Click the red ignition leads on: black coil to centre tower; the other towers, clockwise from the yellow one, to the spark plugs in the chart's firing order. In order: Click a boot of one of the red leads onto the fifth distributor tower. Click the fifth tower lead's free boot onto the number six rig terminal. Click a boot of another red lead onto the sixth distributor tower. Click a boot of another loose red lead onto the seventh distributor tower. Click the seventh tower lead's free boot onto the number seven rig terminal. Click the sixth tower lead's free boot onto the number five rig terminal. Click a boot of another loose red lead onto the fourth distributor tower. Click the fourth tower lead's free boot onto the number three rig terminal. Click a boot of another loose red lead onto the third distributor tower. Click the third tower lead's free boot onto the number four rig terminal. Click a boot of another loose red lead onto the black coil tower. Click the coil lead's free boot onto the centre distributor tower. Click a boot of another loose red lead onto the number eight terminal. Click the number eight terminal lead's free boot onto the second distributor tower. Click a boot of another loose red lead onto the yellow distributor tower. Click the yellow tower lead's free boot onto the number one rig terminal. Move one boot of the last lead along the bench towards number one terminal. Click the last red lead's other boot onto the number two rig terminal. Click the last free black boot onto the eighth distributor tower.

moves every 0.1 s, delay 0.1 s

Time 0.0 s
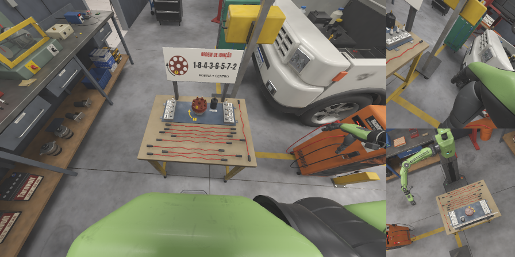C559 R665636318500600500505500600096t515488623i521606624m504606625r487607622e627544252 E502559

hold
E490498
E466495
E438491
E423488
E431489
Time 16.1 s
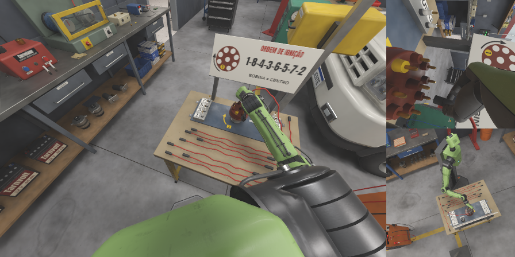C556 R580626394569552551441499581002t516535624i516559625m507544563r490543556e588610284 E482556

hold
R501502499
R502504499
R501504499500499500500
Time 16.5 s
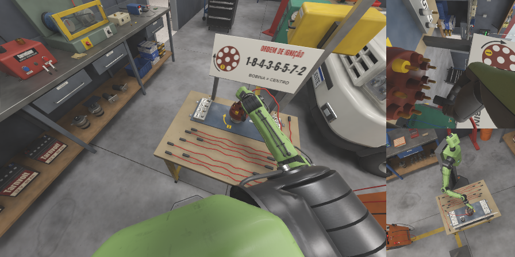C556 R580627394569552551441500581002t516535624i516559625m507544563r490543556e588610284 E482556

R500503500
R500503500
R500504500500499500500
R499504500500498499500
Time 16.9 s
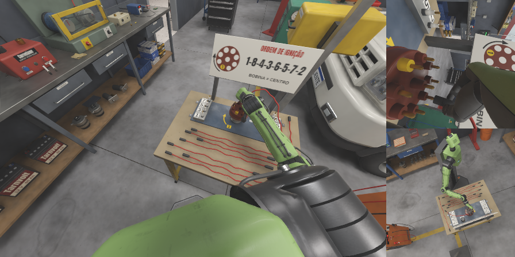C556 R581628394568552551440499580002t516535624i516559625m507544563r490543556e589610283 E482556

R499504499
hold
hold
hold
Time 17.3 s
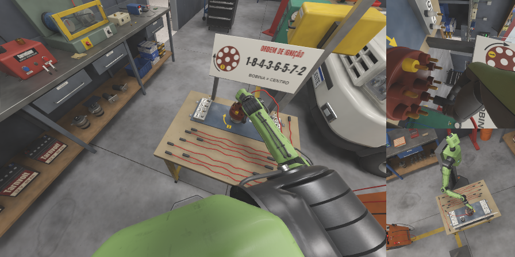C556 R580630394568552552439500579002t516535624i516559625m507544563r490543556e589611282 E482556

R500504499501496498500t503524490i504476489m500501500
R500507498503492495500t504526489i505474488
R501509497503491495500i505473487
R503512497502493496500t504526489i504473487
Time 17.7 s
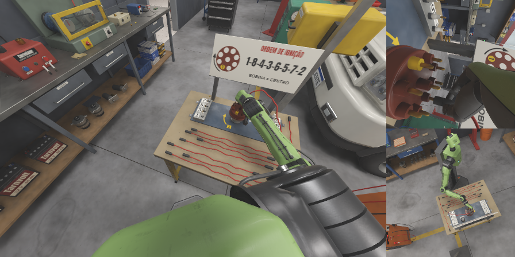C556 R580631394566547559433500574002t516535623i516559625m507545563r490543556e590610281 E482556

R504512498501496498500
R504511499
R503508500499500500500
hold
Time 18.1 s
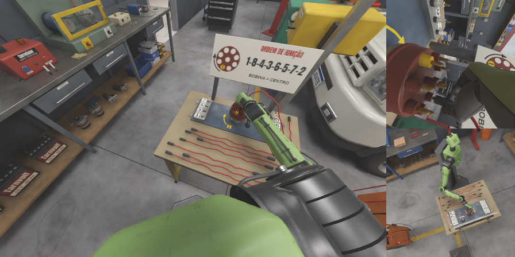C555 R581632394563544564429500570002t515535623i516559625m507545563r490543556e593609279 E482556

hold
R504509499t506531485i507468483
R506511498499500500500t508542474i510458471
R508513497t508544473i510457470
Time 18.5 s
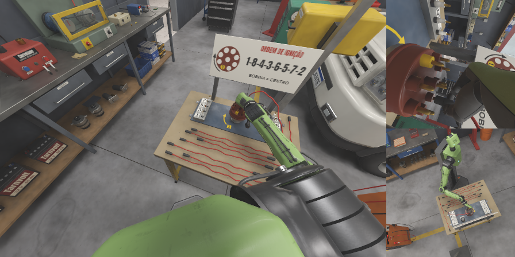C555 R581632394563544564428500570001t515536623i516559625m507545563r490543556e593609278 E482556

R510515496498500500500t508544473i511455469
R510516495498500500500t509540475i512452467
R511517495498500500500t508538475i512450468
R509516497
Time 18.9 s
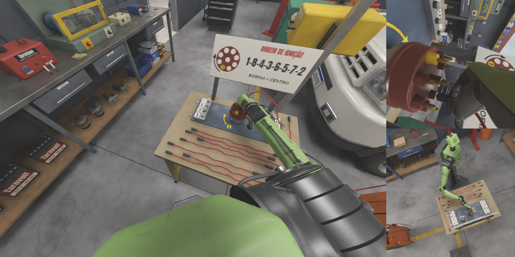C555 R582633393561544566427499569000t514545620i515567626m507545563r490543556e595608277 E482556

R507515498497501499500t508532478
hold
hold
R503510500497502499500t508524485i510451477
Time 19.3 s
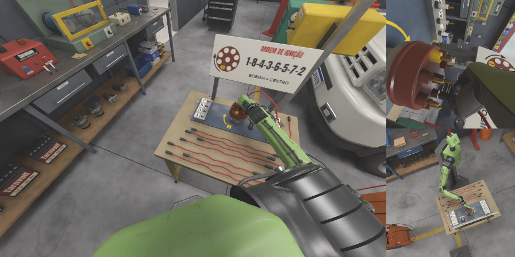C555 R583634393561544566426499568000t511550618i514572626m507545563r490543556e596607277 E482556

R501506501t503510495i503479495
R499504501497503499500t500499500i500501500
R498502501t500499500i500503500
R498500501t500499500i500504500
